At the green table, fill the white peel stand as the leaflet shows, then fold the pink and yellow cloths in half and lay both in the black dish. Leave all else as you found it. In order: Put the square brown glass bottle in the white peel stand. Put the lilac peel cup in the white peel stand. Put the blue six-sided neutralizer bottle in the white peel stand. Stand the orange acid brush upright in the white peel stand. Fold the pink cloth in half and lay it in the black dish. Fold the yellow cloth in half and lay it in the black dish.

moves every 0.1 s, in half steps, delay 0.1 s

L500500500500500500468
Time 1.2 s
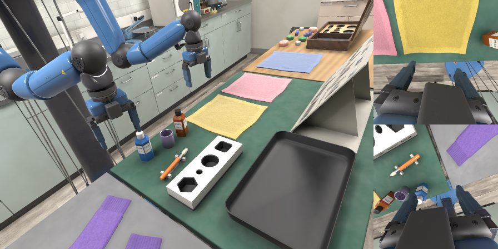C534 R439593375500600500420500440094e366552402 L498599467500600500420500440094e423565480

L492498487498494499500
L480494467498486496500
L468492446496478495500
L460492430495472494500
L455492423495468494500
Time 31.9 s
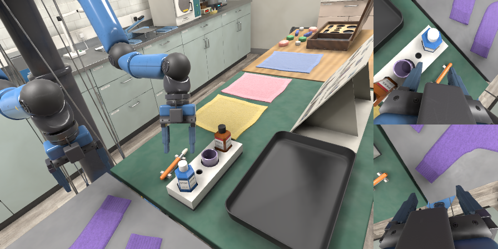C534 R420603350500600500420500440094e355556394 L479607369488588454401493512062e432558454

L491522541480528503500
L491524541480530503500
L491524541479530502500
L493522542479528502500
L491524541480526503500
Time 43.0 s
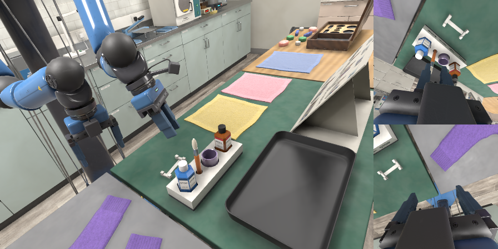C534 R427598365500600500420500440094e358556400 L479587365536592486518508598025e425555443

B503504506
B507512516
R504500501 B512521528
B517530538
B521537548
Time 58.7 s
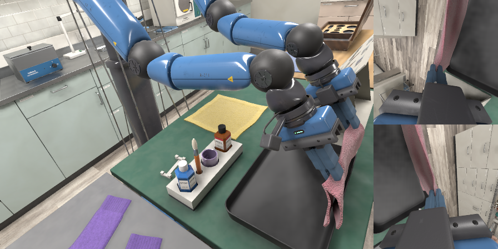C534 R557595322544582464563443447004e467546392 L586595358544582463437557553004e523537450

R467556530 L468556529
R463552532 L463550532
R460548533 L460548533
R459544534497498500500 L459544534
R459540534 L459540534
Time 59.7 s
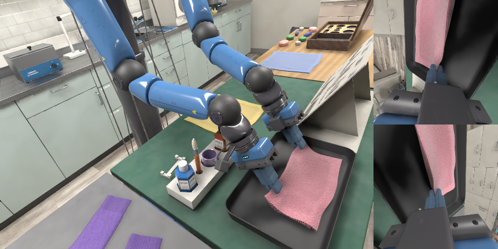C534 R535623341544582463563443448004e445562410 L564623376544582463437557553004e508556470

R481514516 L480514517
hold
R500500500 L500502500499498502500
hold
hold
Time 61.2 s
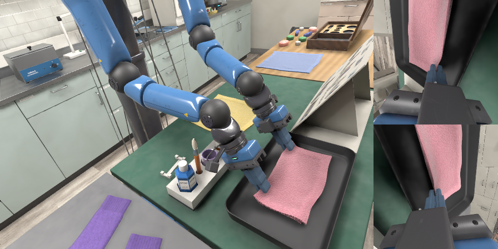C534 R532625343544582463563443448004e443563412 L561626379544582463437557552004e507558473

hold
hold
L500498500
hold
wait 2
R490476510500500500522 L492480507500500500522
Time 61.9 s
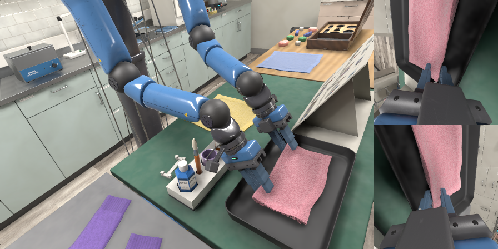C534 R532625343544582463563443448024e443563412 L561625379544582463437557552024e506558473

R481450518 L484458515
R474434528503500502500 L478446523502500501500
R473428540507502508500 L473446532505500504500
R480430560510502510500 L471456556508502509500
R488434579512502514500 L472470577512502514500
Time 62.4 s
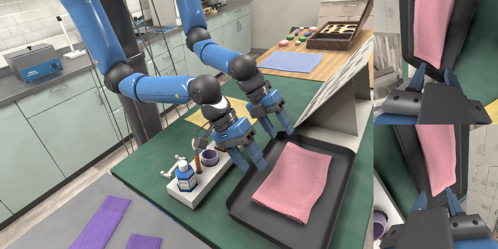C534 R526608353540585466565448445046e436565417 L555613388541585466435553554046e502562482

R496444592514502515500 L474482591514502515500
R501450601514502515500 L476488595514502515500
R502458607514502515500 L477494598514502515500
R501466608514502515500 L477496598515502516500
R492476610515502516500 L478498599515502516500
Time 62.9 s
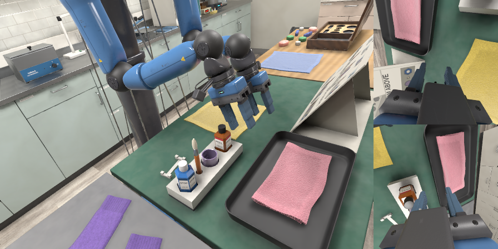C534 R525596378528593475570462439046e437565420 L548609411529593475430538561046e498565496

R484486611515502516500 L479500597514502515500
R474498611515502514500 L478502599514502515500
R462510609515500514500 L478502599515502516500
R453522605515500516500 L478500599516502515500
R448532599515502516500 L478502596515502514500
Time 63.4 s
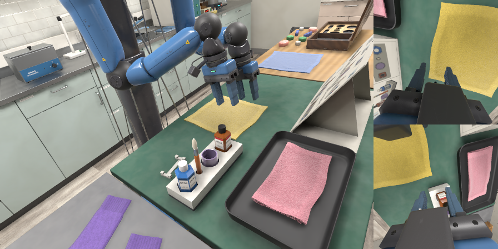C534 R518595407515598487573480434046e436565425 L542609438514598487428519566046e492566510

R447542593515502516500 L478504596514502515500
R452550587514502515500 L480502593514502515500
R465554564512502511500 L485502576513500512500
R478550539510502510500 L489502554510500510500
R490530517 L495502526
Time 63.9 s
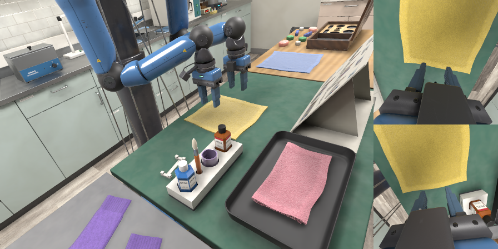C534 R505608429501600499572499431046e427566427 L537609463500600499427501569046e482565519

hold
L500500500
R500500500
hold
hold
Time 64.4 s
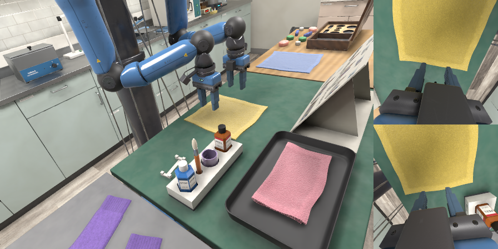C534 R505610430500600500572500431046e427566427 L537610464500600500427500569046e481565520

R502520501500498500500 L500520503
R503542502500496500500 L499542504500498500500
R503556502500496500500 L499558504500496500500
R503562502 L499564504
R502554501501498498500 L499554504501498498500
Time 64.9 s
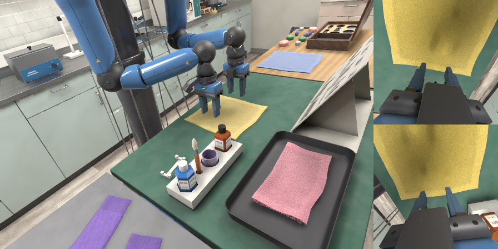C534 R506621430500600499574500433046e426566427 L536621465500600500426500567046e480565521

R500540500 L500540503
R500530500 L500530500
R500524500500500500500 L501524498
R500514500 L500512500
R500504500 L500504500
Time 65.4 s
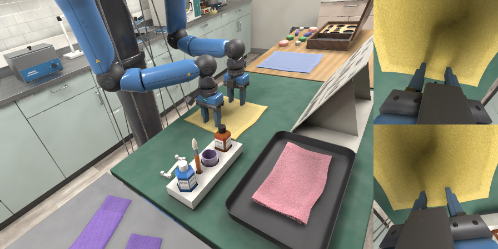C534 R506629430500600500575500433046e426566427 L537629465500600500426500567046e480565521

L500502500
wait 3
R500500500500500500490 L500502500500500500490
R500500500500500500490 L500502500500500500490
R500500500500500500490 L500500500500500500490
R500502500500500500490
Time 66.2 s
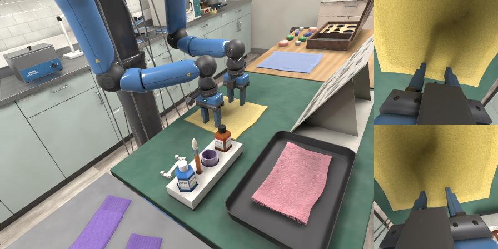C534 R506629430500600500575500433036e426566427 L537629465500600500426500567044e480565521

R500502500500500500490 L500502500499500502490
R500500500500500500490 L500502500499500502490
R500500500500500500490 L500502500500500500490
L500502500500500500490
R500500500500500500490 L499502502500500500490
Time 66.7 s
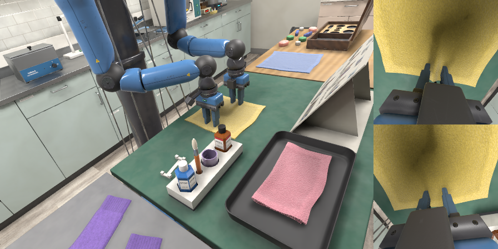C534 R506629431500600500575500433026e426566427 L537629465500600500426500567027e480565521

R500500500500500500490 L499500502500500500490
R500500500500500500490 L500502500500500500490
L500502500
R500500500500500500492
R501502498500500500492
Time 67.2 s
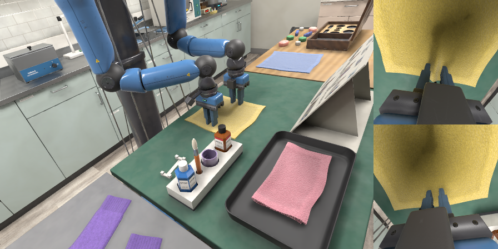C534 R506629431500600500575500433017e426566427 L537629465500600500426501567027e480565521

R501502498500500500492
R500500500 L500502500500500500491
R500500500500500500493 L500502500502500501491
L499502502502500501495
hold
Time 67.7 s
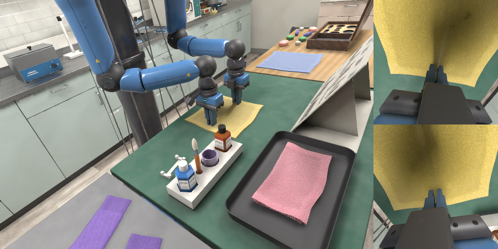C534 R506629430500600500575500433005e426566427 L537629465500600500426500567004e480565521

R500500500500500500495
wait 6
R503502500
hold
hold
R502490501500500500540
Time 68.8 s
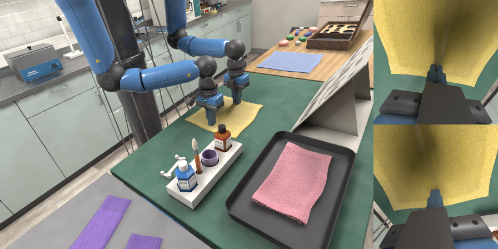C534 R506629430500600500575500433000e426566427 L537629465500600500426500567004e480565521

R500480500500500500540
R500480500500500500540
R500488500500500500540
R502494501500500500536
hold
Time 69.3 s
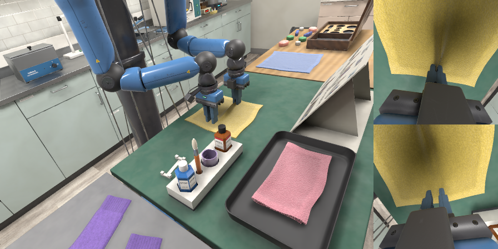C534 R506626430500600500575500433032e426566427 L537629465500600500426500567004e480565521

hold
hold
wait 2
R500512500
R500522500
R500520500
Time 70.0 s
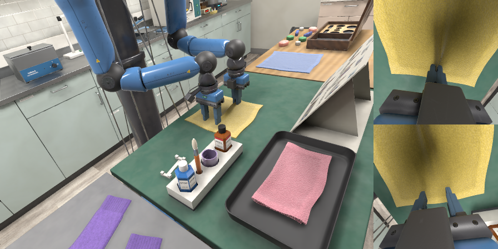C534 R506627430500600500575500433046e426566427 L537629465500600500426500567004e480565521

R500514500
hold
R500504500
hold
hold
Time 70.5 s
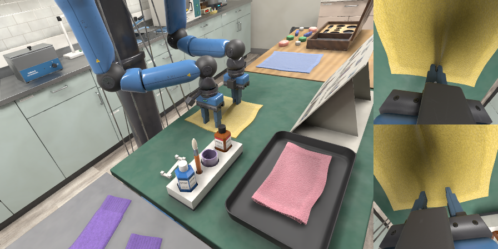C534 R506630430500600500575500433046e426566427 L537629465500600500426500567004e480565521

R500504500500500500490
R500504500500500500490
R500504500500500500490
R500504500500500500490
R500504500500500500490
R500504500500500500490
R500504500500500500490
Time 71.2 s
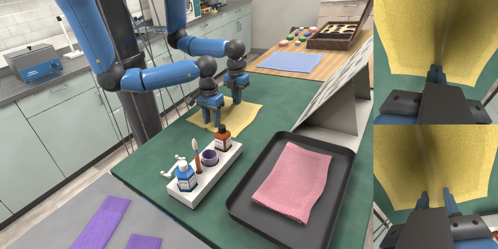C534 R506630430500600500575500433034e426566427 L537629465500600500426500567004e480565521

R500504500500500500490
R498504499500500500490
R497504500500500500490
R497504500499500502491
R497504500499500502492
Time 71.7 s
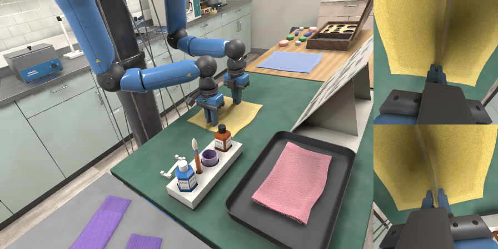C534 R506630430500600500575500433009e426566427 L537629465500600500426500567004e480565521

R498504499500500500495
hold
R497504500
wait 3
R498480499 L501478498498500499500
R501454496498500499500 L504454498
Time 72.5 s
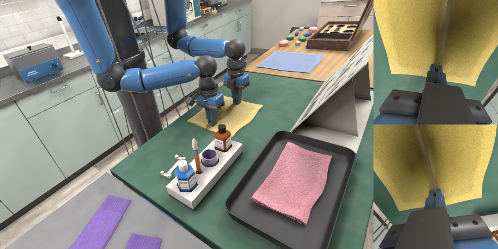C534 R506629430501600500574499433004e426566427 L537629465500600500426500567004e480565521

R507438490495500496490 L509438492496500495500
R511430486493502492500 L515430484493502492500
R518424479488502489500 L521424476490502487500
R524420471484502485500 L528420466486502485500
R533418457482502481500 L535418454483502482500
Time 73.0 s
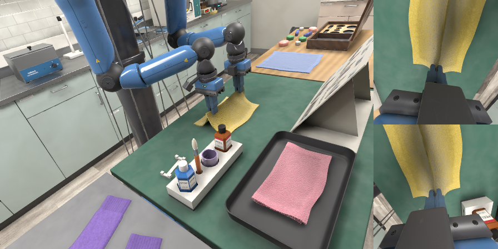C534 R510610426508599493573489433004e427566427 L540610460508599493427511567004e481565520

R541420443483502480500 L541420443480502480500
R546428429482500481500 L545430431483500480500
R548440416482498481500 L547440421484496481500
R551452409485496484500 L545452414485496484500
R548460406485496486500 L543460410485496486500
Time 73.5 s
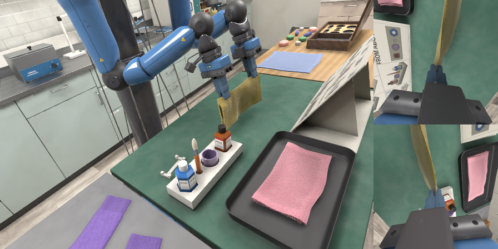C534 R520592410524595479570468436004e432566426 L551592444524595479430532564004e489566513

R543468403487496488500 L539468409487496488500
R539476399490496487500 L534476405491496488500
R528486396492496491500 L523486400493496490500
R518494393493498492500 L514494395
R505504394 L502504394497498498500
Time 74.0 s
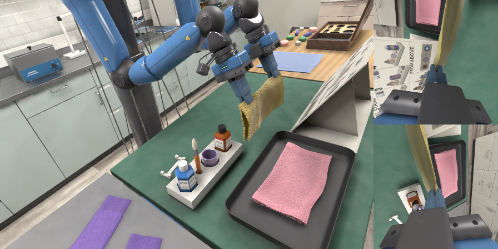C534 R532584380535589471568455443004e442564419 L561584415535589471432546558004e503564492

R495514394498500499500 L495514394
R495518394500500503500 L497518395500502500500
R503518397 L503518397
R517516398 L517518398
R530512400 L530516400499500502500
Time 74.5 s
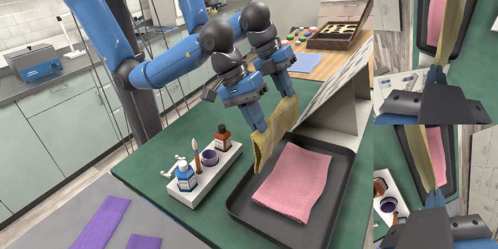C534 R532588350534589471569455443004e450560408 L562588386535589471432546558004e510556470

R544508405 L543512407
R553508413497500498500 L551510413498500499500
R551510423 L551512423497498498500
R543518437498500496500 L543518437
R521534466 L520536467
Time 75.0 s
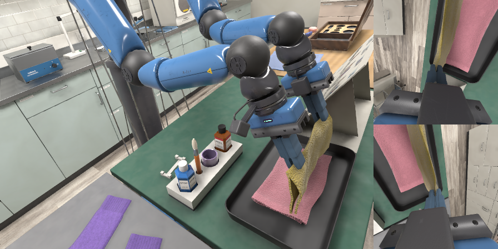C534 R545592326535589470568454443004e463549392 L574591361535589470432546557004e520538449

R496550495 L495554496
R478556519 L478560519
R468552529 L467554530
R465548534 L463550532
R463546532 L463548532500500497500
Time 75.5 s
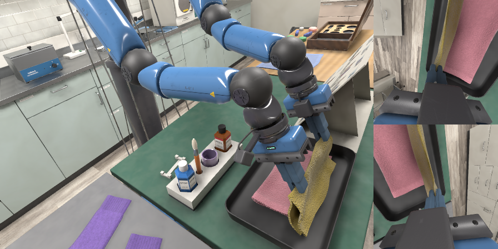C534 R542604326536588470568453443004e460552395 L571604361535589470432546557004e518541451

R462546531 L463546532
R462542531 L463544532
R460540533 L460540533
R462538534 L462536534
R464532531 L464534531
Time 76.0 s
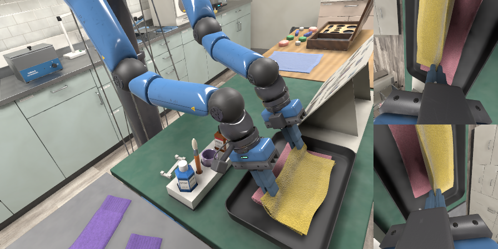C534 R532617334536588470568453443004e449559404 L561617370536588470432547557004e511551461

R468528526 L470528527
R482516514 L482516517
R495504504
hold
hold
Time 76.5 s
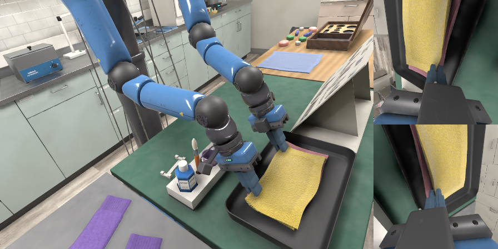C534 R525622340536588470568453443004e443562409 L554623376536588470432547557004e507555467

R500500500
hold
hold
hold
hold
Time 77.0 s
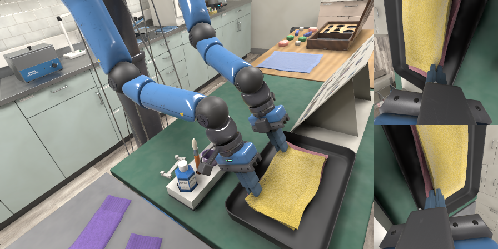C534 R525623340536588470568453443004e443562409 L554623375536588470432547557004e507555467

R500500500500500500520 L500500500500500500520
hold
hold
hold
hold
hold
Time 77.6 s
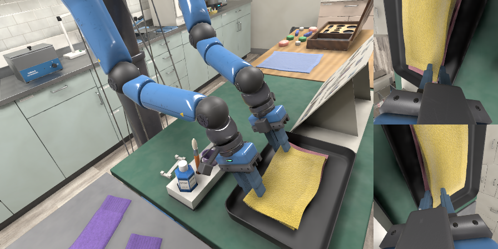C534 R525623340536588470568453443024e443562409 L554623375536588470432547557024e507555467

hold
hold
R492476507500500500526 L494480505500500500526
R485452514 L488462509
R481438518 L483450512
R482432524 L480446517
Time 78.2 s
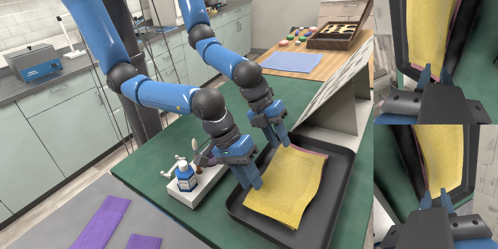C534 R523616342536588470568453443025e441563410 L553617376536588470432547557032e506556469

R489424534 L471444526
R492420547 L463442532
R492418554 L458442536
R483424552 L455444539
R456446542 L454446541
